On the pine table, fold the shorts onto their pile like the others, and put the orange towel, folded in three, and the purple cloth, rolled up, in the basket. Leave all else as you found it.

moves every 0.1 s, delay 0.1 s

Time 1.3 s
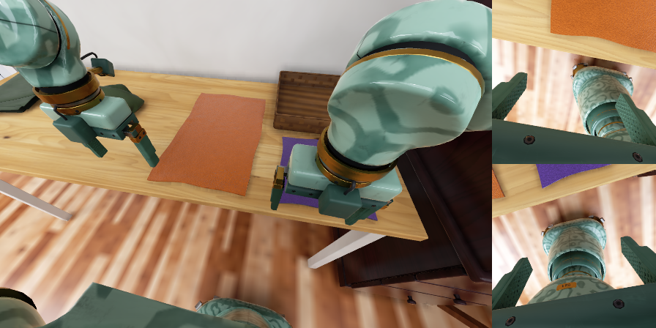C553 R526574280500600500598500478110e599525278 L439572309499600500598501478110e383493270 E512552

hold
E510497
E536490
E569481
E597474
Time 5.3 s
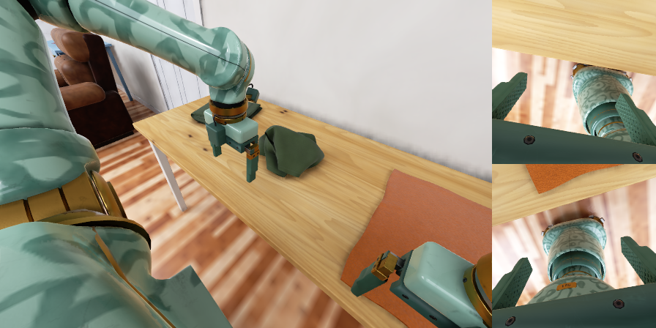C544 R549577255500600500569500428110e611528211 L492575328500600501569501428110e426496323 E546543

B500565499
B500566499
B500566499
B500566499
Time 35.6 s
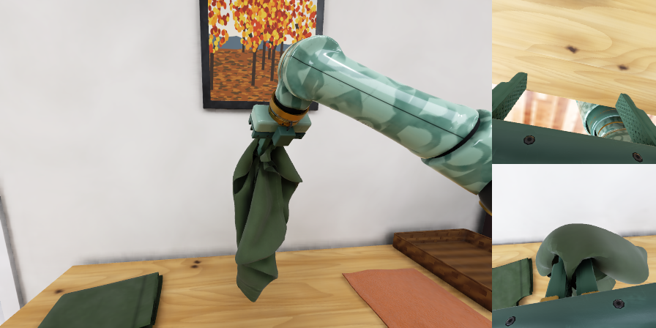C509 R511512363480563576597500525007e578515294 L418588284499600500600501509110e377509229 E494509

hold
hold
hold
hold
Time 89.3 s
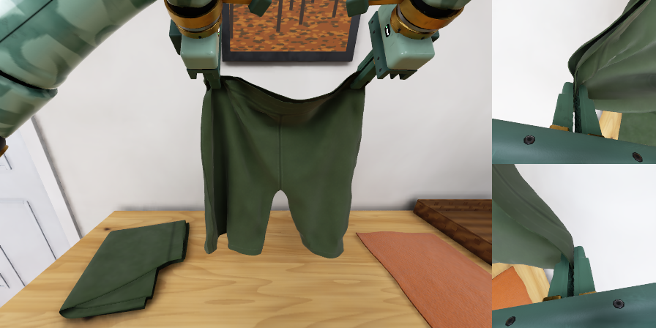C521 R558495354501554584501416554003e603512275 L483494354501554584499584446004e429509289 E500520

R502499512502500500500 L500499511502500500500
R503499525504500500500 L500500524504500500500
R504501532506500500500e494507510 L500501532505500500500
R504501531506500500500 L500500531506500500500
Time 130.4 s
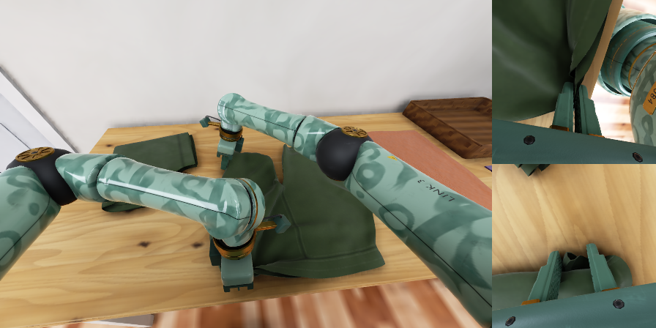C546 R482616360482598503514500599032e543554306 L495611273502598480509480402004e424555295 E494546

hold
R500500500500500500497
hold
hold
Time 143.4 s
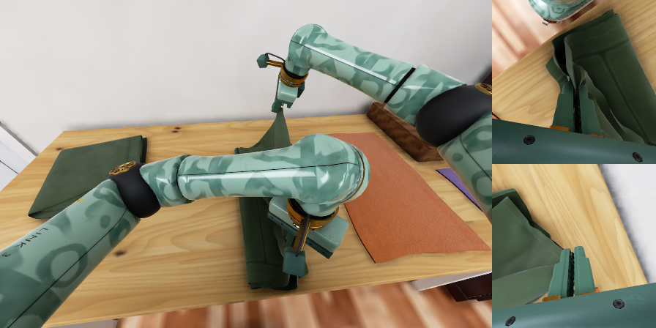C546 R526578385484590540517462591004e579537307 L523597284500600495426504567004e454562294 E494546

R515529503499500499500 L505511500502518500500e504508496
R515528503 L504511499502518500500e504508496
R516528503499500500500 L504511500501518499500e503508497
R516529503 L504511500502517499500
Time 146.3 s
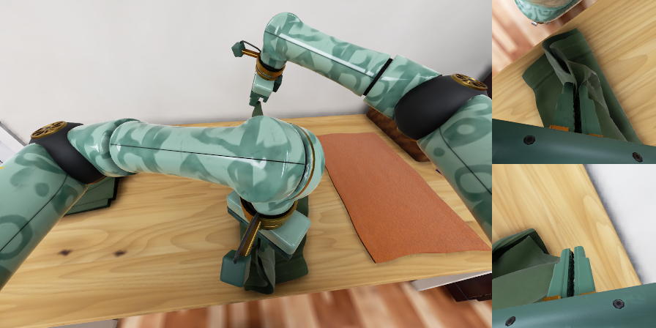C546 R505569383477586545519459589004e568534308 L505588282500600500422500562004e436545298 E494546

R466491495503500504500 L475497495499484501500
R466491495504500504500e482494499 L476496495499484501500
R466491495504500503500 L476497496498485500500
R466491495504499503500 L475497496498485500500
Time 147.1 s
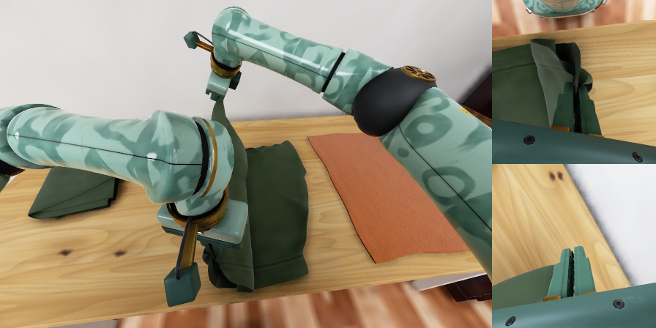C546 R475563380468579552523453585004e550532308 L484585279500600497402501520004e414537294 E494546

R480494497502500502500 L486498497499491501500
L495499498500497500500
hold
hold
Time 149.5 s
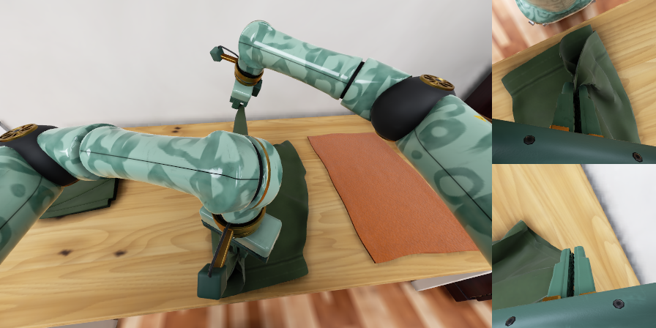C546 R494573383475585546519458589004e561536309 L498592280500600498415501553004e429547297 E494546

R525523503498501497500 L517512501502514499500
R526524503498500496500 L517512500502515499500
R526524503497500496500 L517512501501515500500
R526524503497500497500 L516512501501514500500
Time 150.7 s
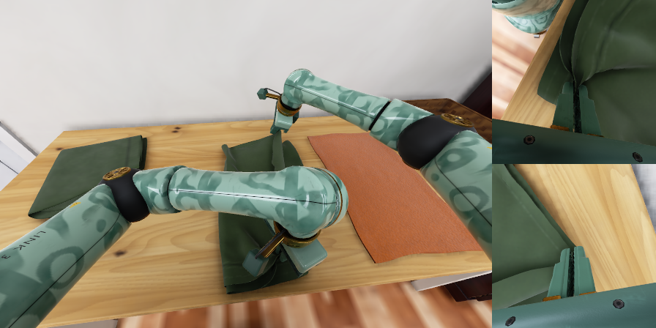C546 R528600386484591538517464592004e579549306 L519606282500600500458500591004e450566293 E494546

R527517503499500498500e510505497 L518506502500511500500
R526515503e509503497 L516506501501510499500
R516509502e505503498 L510504500501506499500
R506503500e503502499
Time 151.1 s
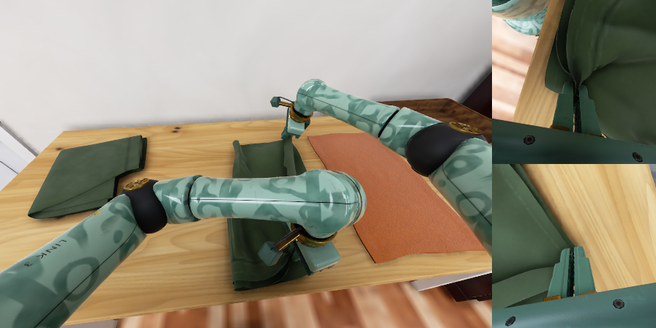C546 R539607388486592537516466592004e583552305 L526609283500600500472500596004e457570290 E494546

L500499499500501500500
hold
hold
L500500499
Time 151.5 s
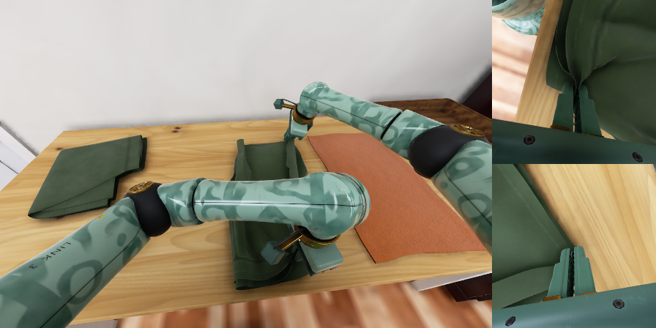C546 R541608388486592537516465592004e584552304 L527609283500600500475500597004e458571290 E494546

hold
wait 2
R502503500 L502502499500503500500
R505507501 L504504498500506500500
R507509502 L505506498500507500500
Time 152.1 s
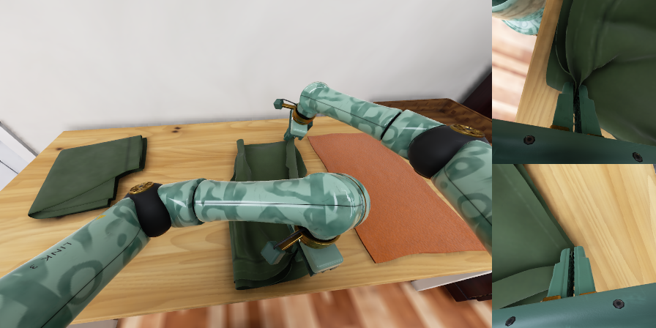C546 R541609388486592537516465592004e584553304 L528609283500600500476500597004e459571290 E494546

R506508502500500500514 L505505498500506500523
R503505501 L503503498500504500500
hold
hold
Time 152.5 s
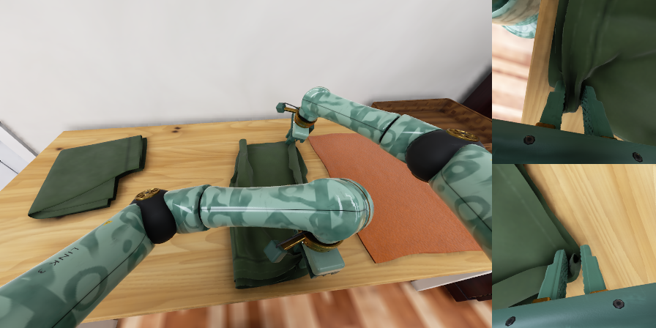C546 R543612389486592537516466593018e584554304 L529611282500600500484500599027e460574288 E494546

R500499499500500500517 L500499500500500500528
hold
hold
hold
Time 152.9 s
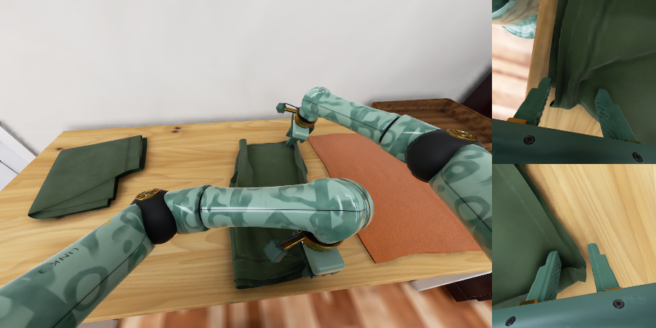C546 R543612388486592537516466593035e584554304 L529611282500600500484500599055e460574288 E494546

hold
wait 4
R501488499500500500505 L499489499
R502475499500500500510 L499477499
R503468499 L500470499
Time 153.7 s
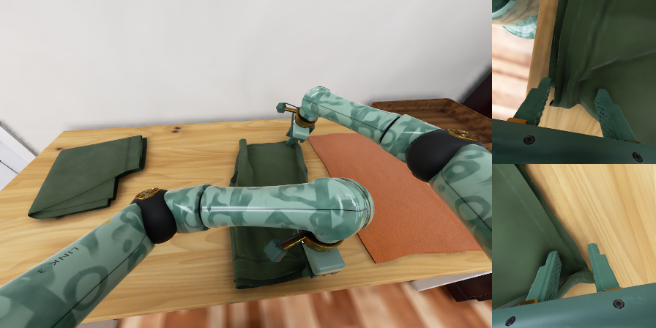C546 R543611388486592536516466593039e585554304 L529610282500600500484500599055e460572289 E494546

R503469500500500500505 L500471499
R504470500 L499472499e502478506
R503471499 L498473499500499500500
R503478494499502500500 L491481500500493500500
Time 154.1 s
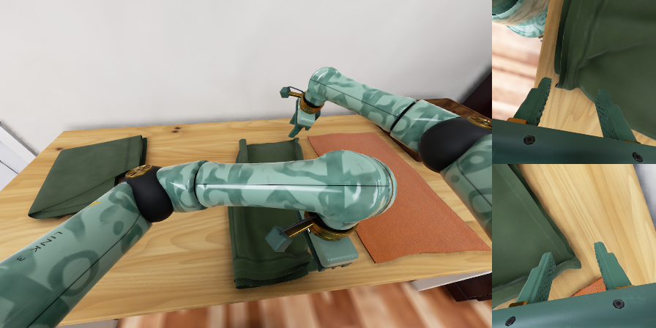C546 R545598389486592536516466593050e586548304 L529598282500600500484500599055e461562292 E494546

R503488489498503500500 L483489501500486500500
R503493487498504501500 L478493502500483500500
R503493487498505501500 L477493501499482501500
R503493486498504501500 L478494501499482501500
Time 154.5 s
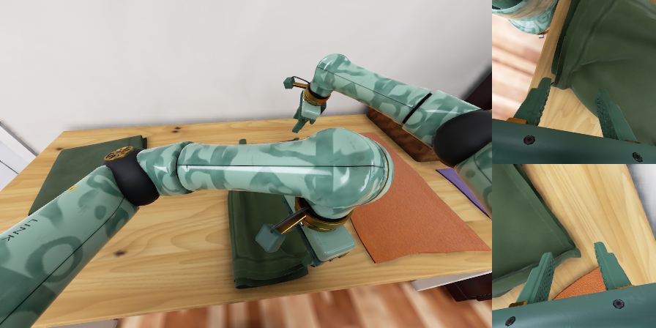C546 R546592385487593535520468592050e590545303 L523592283500600500468500595055e455555295 E494546

R503494486498504501500 L478494501500482500500
R503494487498504501500 L478494501500482500500
R503493487498504501500 L478493501500483501500
R503492487498504501500 L478493501499483501500e478489502
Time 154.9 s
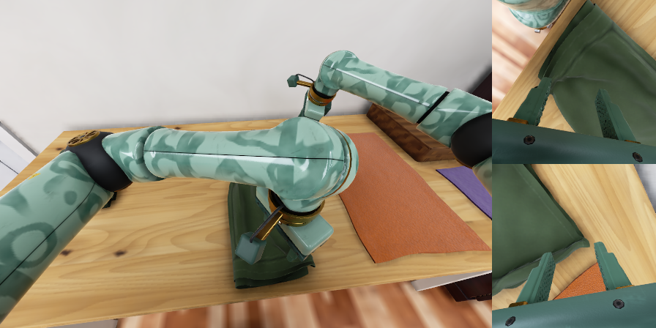C546 R547589380488593534527470592050e595543301 L514589284500600500444500583055e445549298 E494546

R503493486498504501500e510492495 L478493502500482500500
R503493486498504501500 L478494502500482500500
R503492487498504501500 L478494501500482501500
R503493486498505501500 L478493501499482501500
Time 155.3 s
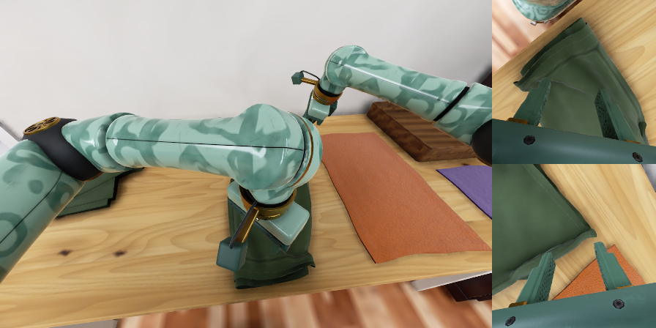C546 R548586374488594533533473590050e599540298 L505586285500600500425500566055e436544298 E494546

R503493487498504501500 L478493501500483500500
R503493487498504501500 L478493502500483500500
R503493486498504501500 L478493501500482500500
R503493486498504501500 L478493501500482501500
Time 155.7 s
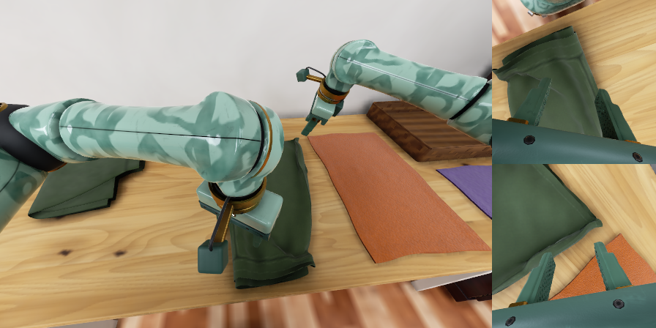C546 R550583369489594531539476589050e603538296 L496583285500600500410500544055e425538297 E494546

R503493487498504501500 L478494501500482501500
R503493487498504501500 L478494502499482500500
R503494487498505501500 L478493502500482500500e477491491
R503493486498505501500 L478493501500483500500e478491490
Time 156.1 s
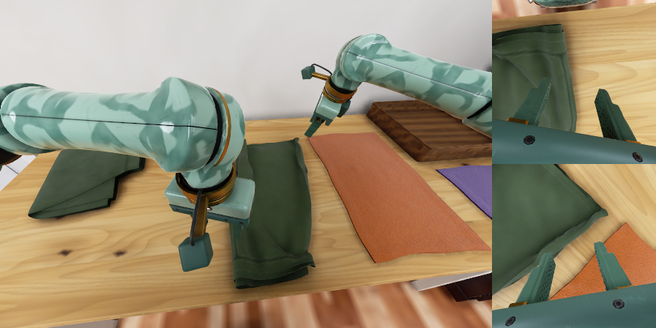C546 R551581364489595530545478587050e606536294 L486581286500600500402500518055e415532294 E494546

R503493486498504501503 L478493501500483500500e478491489
R503495487497503500500 L478496500500482501500
R502496488497503500500 L478498499500482501500
R503496488498503500500 L477499498500482500500
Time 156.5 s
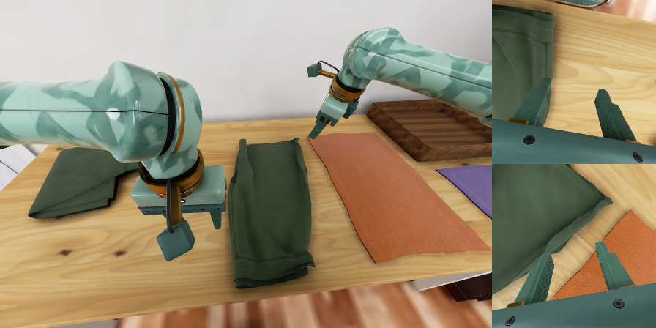C546 R552578358490596527550481584053e609534292 L477578287500600500400500492055e406529290 E494546

R503496488498503500505 L477498498500482500500
R503497488497504500500 L478498498500482500500
R503497488497504500500 L478499498499482500500
R503497488497503499500 L477499498499482501500
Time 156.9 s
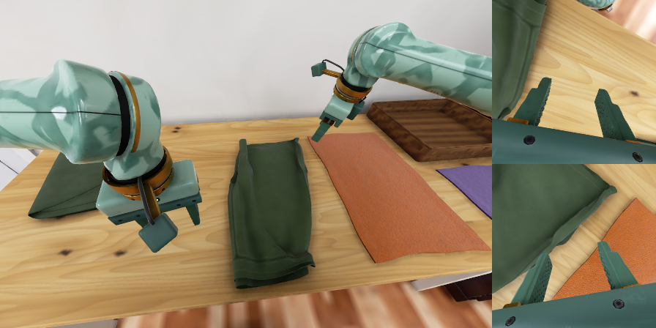C546 R553577353491596525555484582058e611533290 L468578286500600500406501466055e396526283 E494546

R503496488497503500505 L477499498500483501500
R503496488498503500500 L478499498500483500500
R503497487498503500500 L478498498500482500500
R502497487497503499500 L477498498500482501500
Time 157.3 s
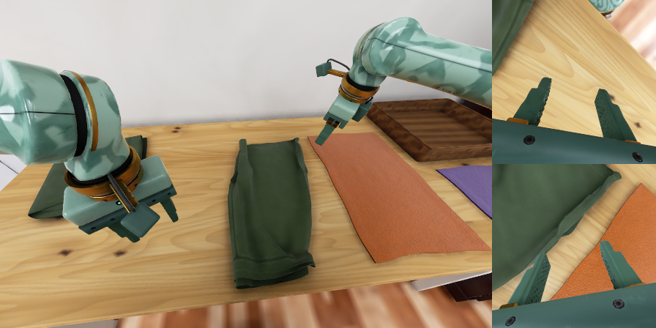C546 R555576348492597522559487580063e612531288 L458577286500600500418500443055e387525276 E494546

R503497488497503499505 L477498499500482501500
R503496488497503500500 L478499499500482500500
R503497488498504500500 L478499498500482500500
R502497488498504500500 L478498498500482500500
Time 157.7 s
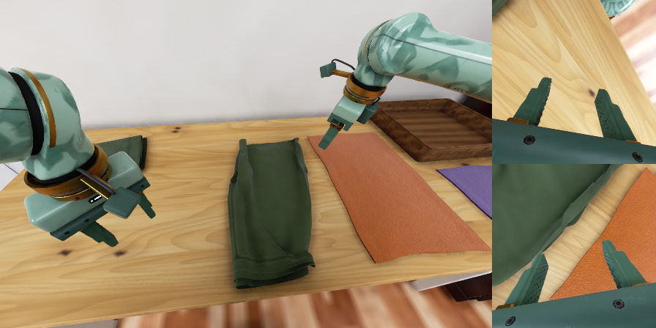C546 R556575343494598518562490578068e614530286 L448577285500600500436500423055e379524267 E494546

R502496488497503500505 L477498498500482501500
R503496488497503500500 L477499498500482501500
R503497488497503499500 L478499498500482501500
R503497487497503499500 L478498498500482500500
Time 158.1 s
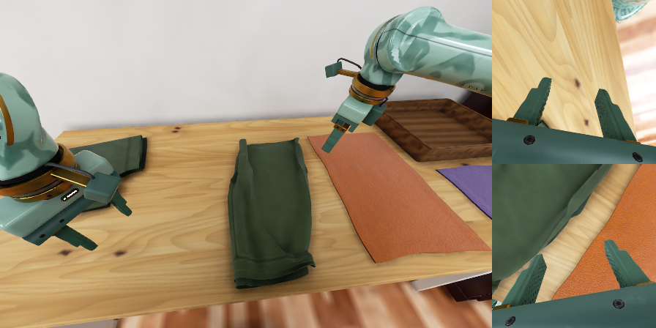C546 R557573339494599515566492575073e616528284 L439577285500600500458500409055e372525257 E494546

R503496488498503500505 L478498498500482500500
R503497488498503500500 L477499499500482500500
R503497488497504500500 L478499499500482501500
R502497487497503500500 L478499498500482501500
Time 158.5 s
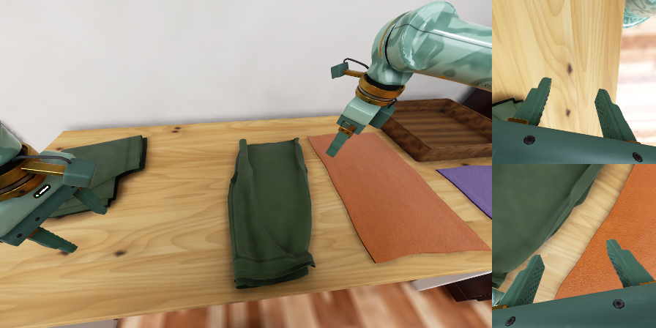C546 R558572334496599513570494572078e617527282 L429576284501600500484500401055e367527248 E494546

R502497488498503500500 L479498498500484501500
R502497493 L487499499500490500500
R501498497499501500503 L495499500500496500500
hold
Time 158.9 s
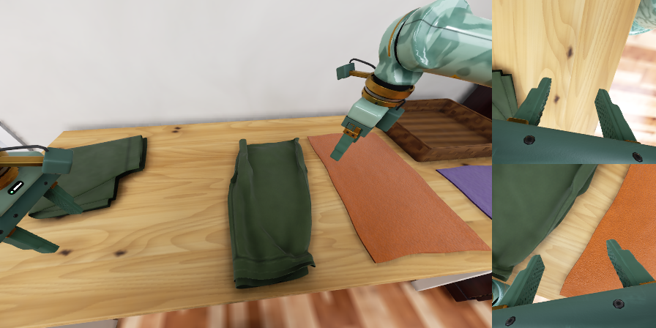C546 R559571329496599510573496569078e619526281 L421576284500600500506500400055e365529240 E494546

R500500500
hold
hold
R485506512501505501504
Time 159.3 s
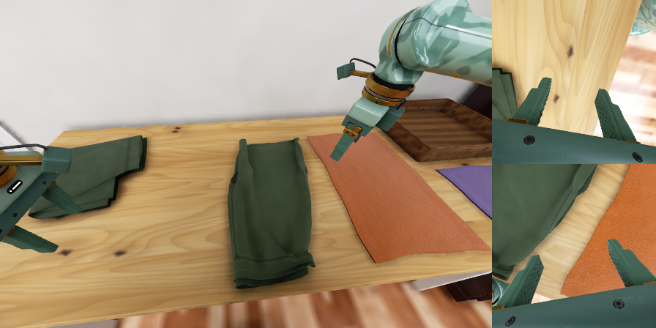C546 R559571329496599509573497568081e618526281 L421576284500600500507500400055e365529240 E494546

R469511524502511502509
R461514529503513502500
R461514529503514502505
R461514529503514503500
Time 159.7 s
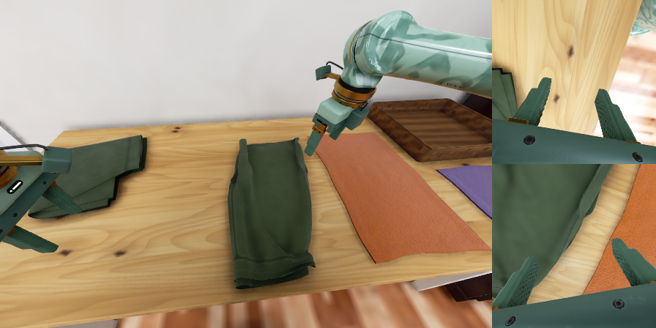C546 R547576339496599512582496557095e611526288 L421576284500600500506499400055e365529240 E494546

R461514530503514503505
R461514530504513503500 L500500499
R461514529504513503505
R461514529504514503500
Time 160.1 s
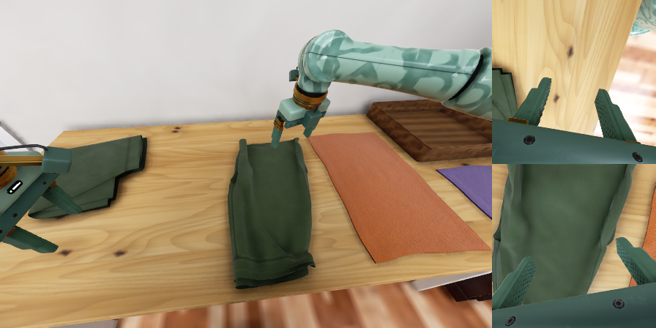C546 R531582351495598517592497540105e595528299 L421576284500600500506500400055e365529240 E494546

R462514530503514503505
R462514530503514503500
R464513528504513503500
R477508517503508502500
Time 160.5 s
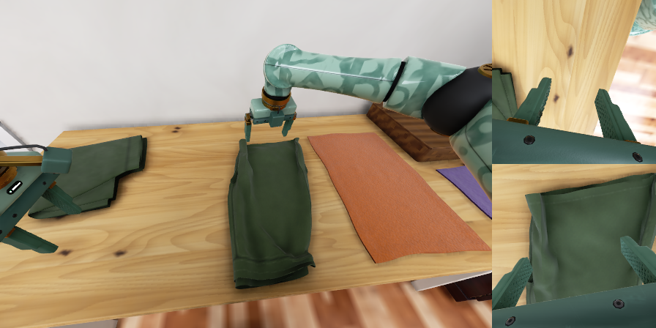C546 R515588364496597522598500520110e577531306 L421576284500600500506500400055e365529240 E494546

hold
hold
hold
R501502502501493498497
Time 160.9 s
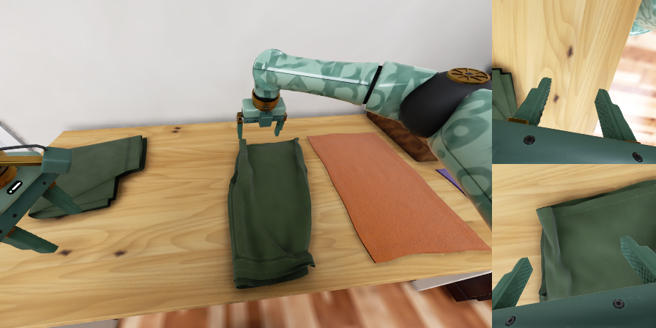C546 R511589367496597524599500516110e570533308 L421576284500600500506500400055e365529240 E494546

R503505504501486497494
R504506505501483496500
R505505505501483496497
R504506504501483496500
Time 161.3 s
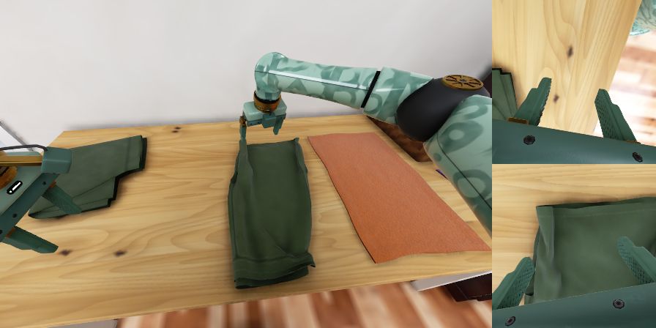C546 R512591369496597524594496534101e570535308 L421576284500600500506500400055e365529240 E494546

R504506504501483496497
R504506505501483496500e499503500
R504506505501483496497
R504505504501483496500
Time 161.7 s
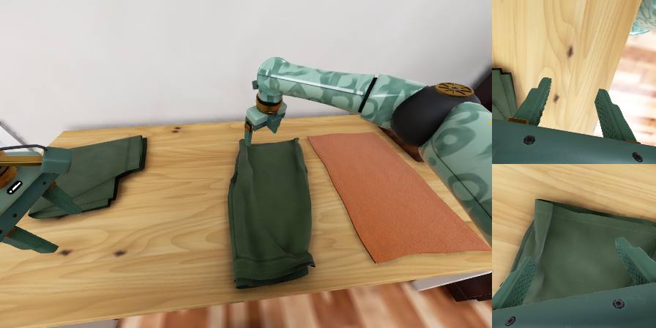C546 R514594371496597523582490557095e570538308 L421576284500600500506500400055e365529240 E494546

R505506504501483496496
R505505505501483496500
R504506505501483496497
R504505505501483496500
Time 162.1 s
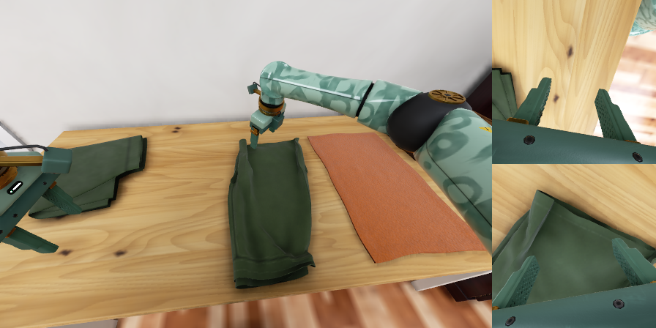C546 R516597373495597523564485575088e570540308 L421576284500600500506500400055e365529240 E494546

R504506504501483496497
R505506504501484496500
R504506505501484496497
R504505505501483496500
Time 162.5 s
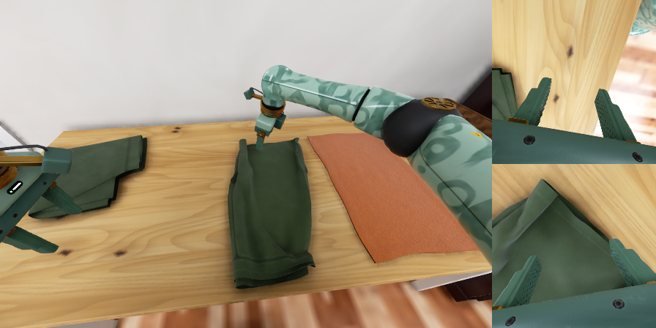C546 R518600375496597522543482589082e569543308 L421576284500600500506500400055e365529240 E494546

R504506504501483496497
R505506505501483496500
R504505505501483496497
R504506504501483496500
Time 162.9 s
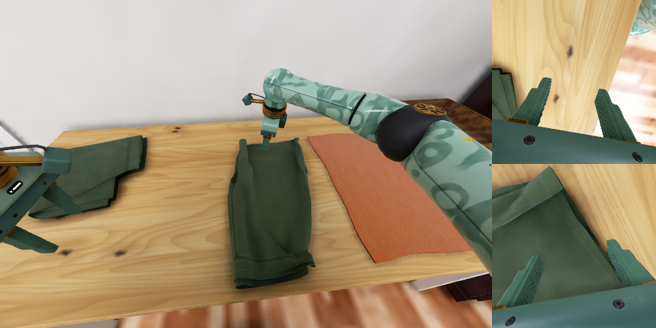C546 R520603377496598522518479596076e568546309 L421576284500600500506500400055e365529240 E494546

R504506504501483496496
R504505505501484496500
R504506505501485496500
R503510503500490497500
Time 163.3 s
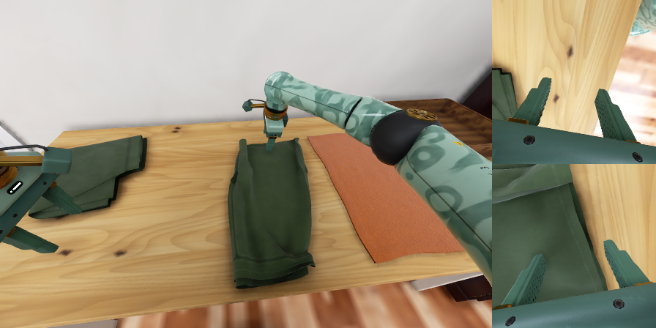C546 R521605379496598521493479597072e566548309 L421576284500600500506500400055e365529240 E494546

R501514501498496499500
R500515501497500499500
R500515501496500499500
R500515500496500499500
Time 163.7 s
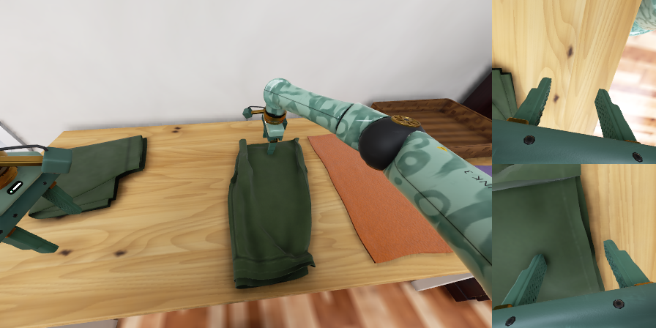C546 R522611380498598517486482597072e562551308 L421576284500600500506500400055e365529240 E494546

R500514500497500500500
R500511500
hold
hold
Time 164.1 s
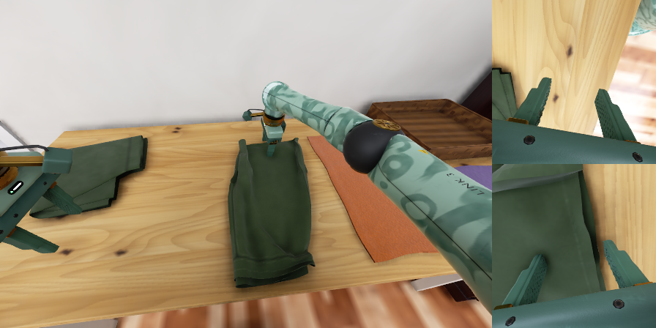C546 R522614380497599513486487598071e555552309 L421576284500600500506500400055e365529241 E494546

hold
hold
R501504501
R501501501
hold
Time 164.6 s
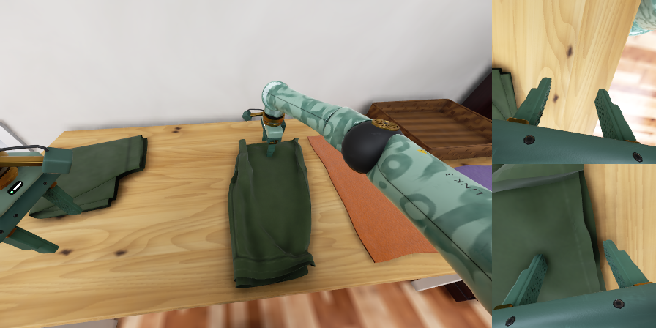C546 R522614380498599512486487598071e555552309 L421576284500600500506500400055e365529240 E494546

R500501501
hold
hold
R501502500
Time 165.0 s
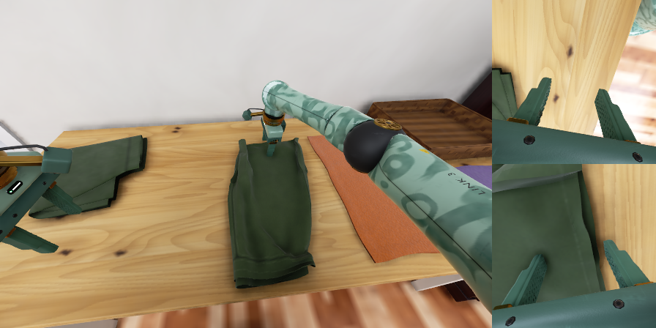C546 R522613380498599513486487598072e556552308 L421576284500600500506500400055e365529240 E494546

R502502499 B501501500
R505501497 B503504500
R508502495 B506506500
R509502493e522498501 B508508500
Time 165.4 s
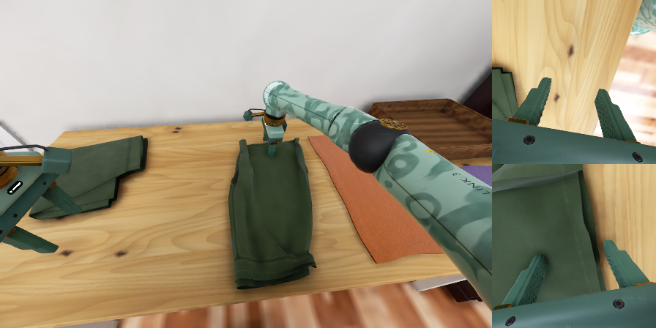C546 R523613379497599514486486598071e558552308 L421576284500600500506500400055e365529240 E494546

R511502492 B509509500
R512501491 B510510500
R511501491 B510510500
R510502492 B509509500
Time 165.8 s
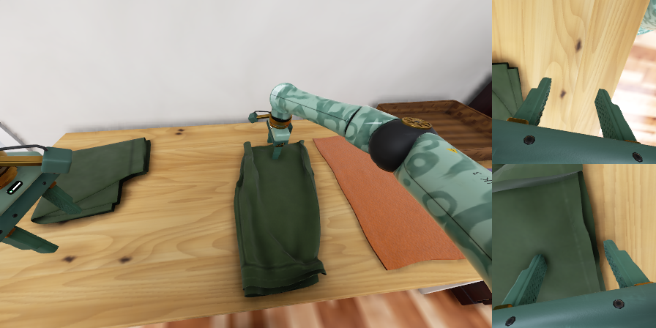C546 R527613376498599514486486598072e568551308 L421576284500600500506500400055e365529240 E494546

R508501493 B507507500
R506501495 B505505500
hold
hold
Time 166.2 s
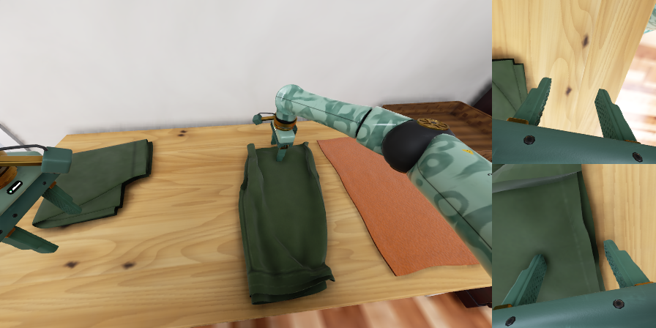C546 R530613373498599513486486598072e573551307 L421576284500600500506500400055e365529240 E494546

R501501499
hold
hold
R500500499496500499500
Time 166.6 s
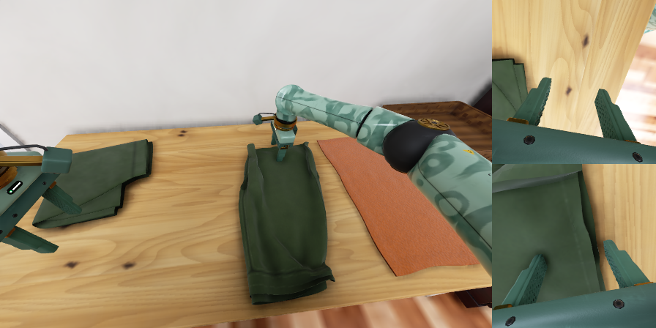C546 R530613373498599513486486598071e574551307 L421576284500600500506500400055e365529240 E494546

R501501499491500498500
R500502499490500498500
R500502499491500498500
R500504499494500499500
